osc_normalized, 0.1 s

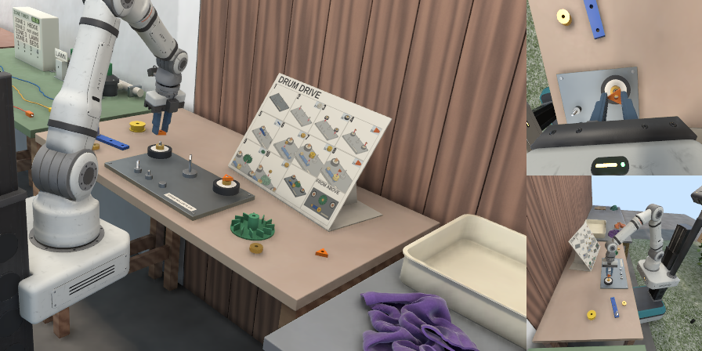R 531 161 95, 4 19 -98, 98 -18 1, 23. Camera -731 -1004 706, 78 49 -39, 56 -82 11

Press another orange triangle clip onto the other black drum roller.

[0.000, 0.000, 0.000, 0.000, 0.000, 0.000, 1.00]
